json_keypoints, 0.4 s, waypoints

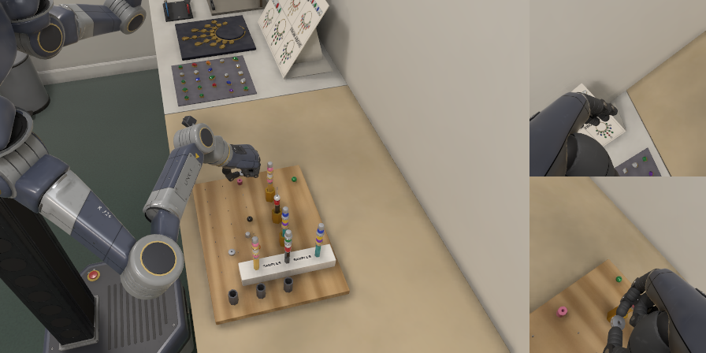R 503 -46 119, 2 5 -100, 95 31 4, 5, tips 18 32 106, 18 60 108, 7 44 69, -10 40 62, -22 40 56. L 505 339 417, 0 0 -100, -100 0 0, 96, tips 15 12 123, 21 -106 124, 4 -106 125, -13 -107 122, -28 -104 102. Base. Camera 390 -814 974, 15 65 -74, 97 -23 -1
{"right": {"points": [500.0, -51.8, 238.5, 490.7, -50.1, 118.2, 514.8, -42.4, 119.1], "thumb": [17.6, 31.6, 106.3], "index": [18.0, 60.4, 107.9], "middle": [6.8, 43.7, 69.2], "ring": [-10.1, 40.5, 61.7], "little": [-21.7, 39.6, 55.7]}, "left": {"points": [505.0, 338.8, 537.0, 446.7, 338.7, 417.1, 562.7, 338.7, 416.8], "thumb": [15.1, 12.0, 123.1], "index": [21.1, -105.7, 124.2], "middle": [4.0, -106.2, 125.3], "ring": [-12.5, -106.9, 121.5], "little": [-28.1, -104.4, 102.2]}, "base": [0.0, 0.0, 0.000]}

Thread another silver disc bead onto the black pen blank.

{"right": {"points": [542.7, -108.9, 297.6, 534.5, -106.8, 177.4, 555.3, -100.1, 178.1], "thumb": [17.3, 33.1, 105.4], "index": [18.1, 57.3, 106.6], "middle": [6.8, 43.7, 66.9], "ring": [-10.1, 41.7, 59.4], "little": [-21.5, 40.4, 55.0]}, "left": {"points": [505.2, 338.8, 536.7, 446.9, 338.8, 416.8, 562.9, 338.8, 416.5]}, "base": [0.1, 0.1, 0.000]}
